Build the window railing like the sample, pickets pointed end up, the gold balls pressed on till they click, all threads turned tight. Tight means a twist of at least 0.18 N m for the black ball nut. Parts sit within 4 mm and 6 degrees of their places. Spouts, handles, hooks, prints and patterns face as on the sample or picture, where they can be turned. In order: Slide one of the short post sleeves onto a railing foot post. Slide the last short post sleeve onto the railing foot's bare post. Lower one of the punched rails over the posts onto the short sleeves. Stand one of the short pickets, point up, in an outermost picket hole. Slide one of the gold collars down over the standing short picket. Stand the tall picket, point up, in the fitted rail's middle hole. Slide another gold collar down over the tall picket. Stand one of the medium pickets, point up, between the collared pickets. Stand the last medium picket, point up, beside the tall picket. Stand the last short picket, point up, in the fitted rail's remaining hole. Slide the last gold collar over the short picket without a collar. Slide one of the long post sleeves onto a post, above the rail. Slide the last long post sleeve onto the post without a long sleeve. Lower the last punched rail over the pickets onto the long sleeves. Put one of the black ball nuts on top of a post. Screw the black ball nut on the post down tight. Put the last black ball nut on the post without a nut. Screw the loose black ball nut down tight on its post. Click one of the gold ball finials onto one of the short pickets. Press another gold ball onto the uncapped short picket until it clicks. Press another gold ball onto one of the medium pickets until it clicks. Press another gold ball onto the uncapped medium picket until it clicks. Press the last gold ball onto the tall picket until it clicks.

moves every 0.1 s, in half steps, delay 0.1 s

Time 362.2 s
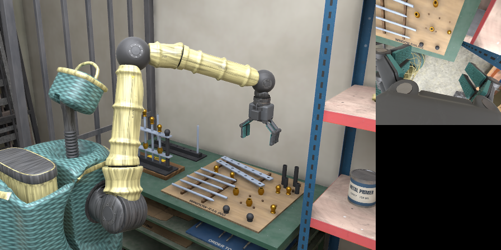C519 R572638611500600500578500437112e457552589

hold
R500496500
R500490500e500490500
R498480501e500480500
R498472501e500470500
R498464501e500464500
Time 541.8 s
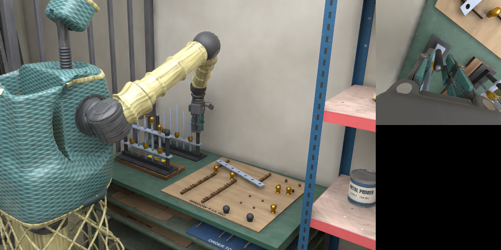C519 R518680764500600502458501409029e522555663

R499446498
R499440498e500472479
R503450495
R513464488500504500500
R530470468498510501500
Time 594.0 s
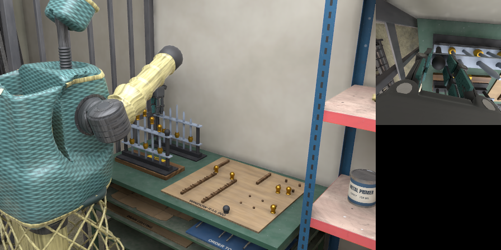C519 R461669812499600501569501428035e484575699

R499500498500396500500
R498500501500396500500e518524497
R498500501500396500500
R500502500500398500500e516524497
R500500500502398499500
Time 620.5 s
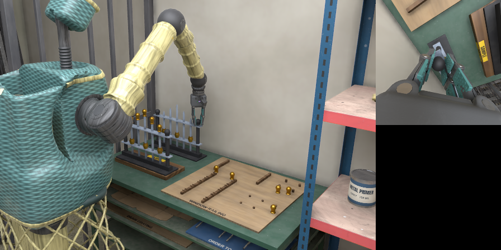C519 R518670764500600502400500505026e482534678

R499498498500520500509
R499498498500488500500
R498500499500444500500
R500500500500410500500e557506475
R502500499499398498500
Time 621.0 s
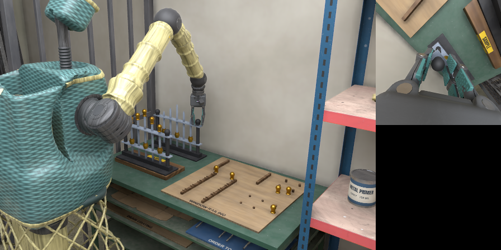C519 R518669763500600502400500501035e483534677

R502500499499396498500e566514470
R498500501500396500500
R500500500500396500500
R500500500500396500500e561524472
R500500500500396500500
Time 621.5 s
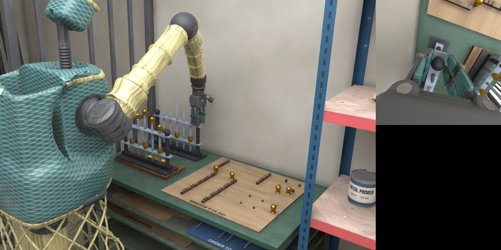C519 R518669763500600502452501412035e504539668

R502500499500396500500e557530475
R500500500500396500500e555532476
R499500502499396498500
R499500502499396498500e548534480
R498500501500398500500
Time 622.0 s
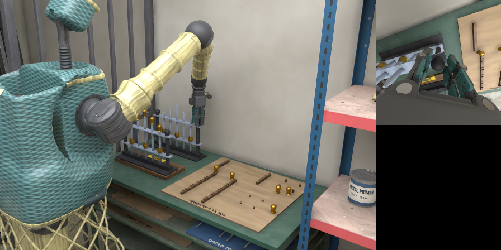C519 R518669764500600501548501412035e518547662

R500500500500398500500
R500500500500396500500e540538480
R498500501500396500500
R500502500500396500500e537538483
R498500501500396500500
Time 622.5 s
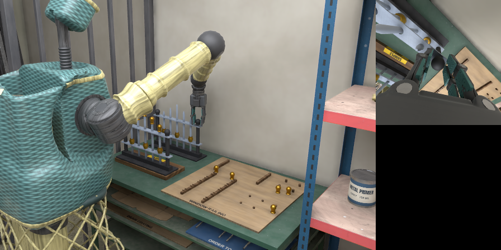C519 R519669764500600502600500491035e528557656

R498500501500396500500e528534488
R498500501501396498500e527536486
R498500499501396498500
R499500498500396500500e522532489
R500500500500396500500
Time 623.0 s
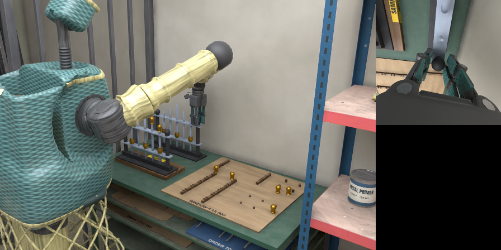C519 R518669763500600502562498578035e535566653

R498500501500396500500e519532493
R498500499499396498500
R499500498499410498500e514524492
R498500501500448500500
hold
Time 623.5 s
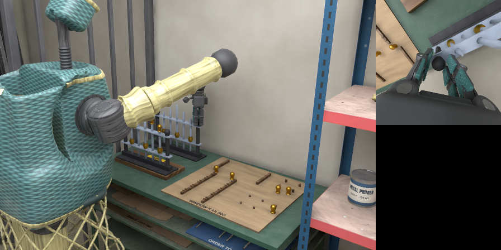C519 R519669763500600501478499598035e539573651

hold
hold
hold
hold
hold
R498498501
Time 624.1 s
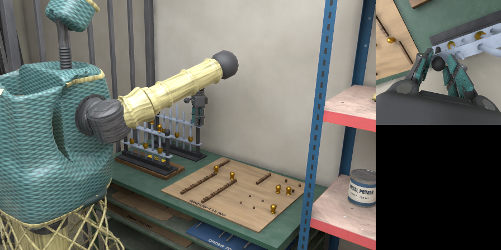C519 R519669763500600502476499597035e539573651

hold
hold
hold
R498500501500502500482
R498500501500510500500
R500500500500546500500
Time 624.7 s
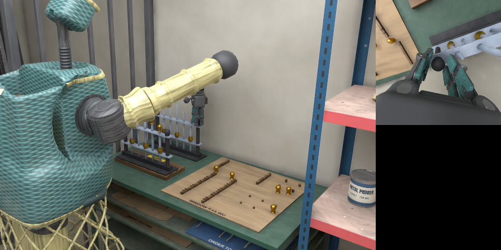C519 R518669763500600502477499597030e539573651

R500500500500584500500e489480505
R500500500500602500500
R500500500501604502500e483470507
R500500500500604500500e482472509
R500500500500604500500
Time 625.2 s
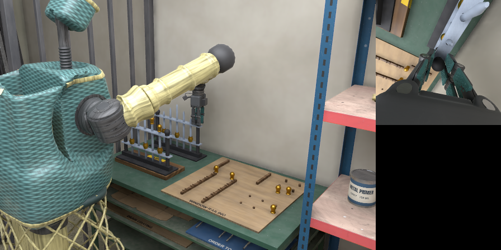C519 R518669764500600502564499577026e535565653

R500500500498606501500e476468511
R499500498498608501500
R499500498498610501500e472466512
R499500498500610500500
R499500496501610502500e467462514
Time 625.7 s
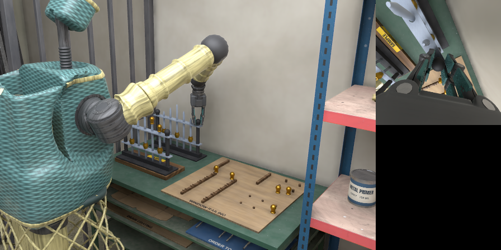C519 R519669764500600502599500486026e527556657

R499500496499608502500
R499500496498608501500e461466517
R497500497498610501500
R497500497500610500500e454464522
R497498497500610500500
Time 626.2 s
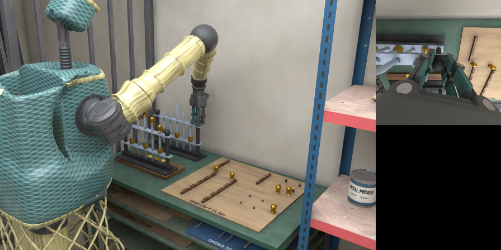C519 R519669764500600502548502412026e519548661

R497498497498608501500
R497498497498608501500e445470524
R497498497500610500500
R497498497498610501500
R496498499498610501500e436478531
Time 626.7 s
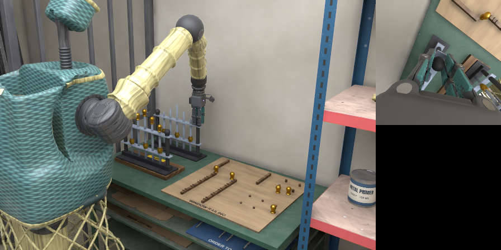C519 R518669764500600502449502414026e505539668

R496498499498610501500
R496498499500610500500
R496498499500608500500e434488530
R496498499498588501500
R498498499498562501510
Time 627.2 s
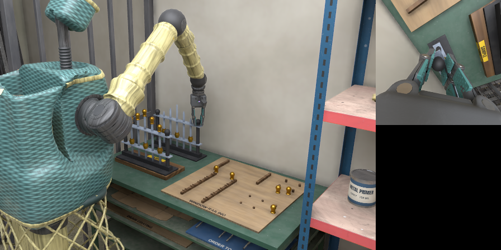C519 R518670764500600502400500505026e484534677

R498498499500532500509
R498498501500506500500
R500500500500468500500
R502500499500424500500e552504477
R502500499500400500500
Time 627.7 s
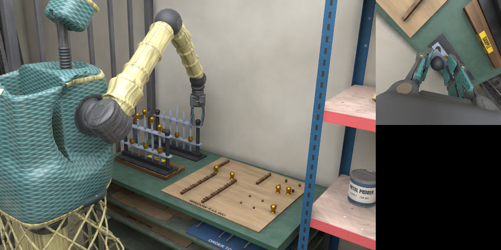C519 R517670764500600502400500502035e483534678

R501500498500396500500e566512470
R500500500500396500500
R501500502500396500500e563520471
R500500500500396500500e563524471
R500500500500398500500
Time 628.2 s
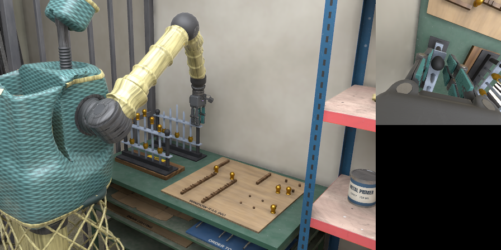C519 R518669764500600502453501412035e503539668

R500500500500398500500e557528475
R498500501500396500500
R501500502499396498500e553532476
R501500502500396500500
R500500500500396500500
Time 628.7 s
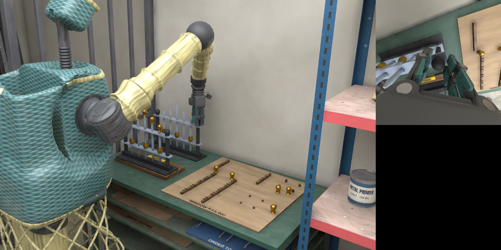C519 R518669764500600501538501408035e515545663

R500500500500396500500e540534480
R496500501500396500500e542538480
R498500501500396500500
R500500500500396500500e535536484
R498500501502398499500
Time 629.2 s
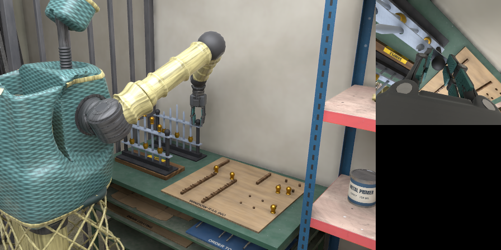C519 R518669764500600501600500491035e528557657

R498502501502396499500e531536485
R498500501500396500500
R500500500499396498500e524534489
R498500501499396498500
R498502499500396500500e522534489
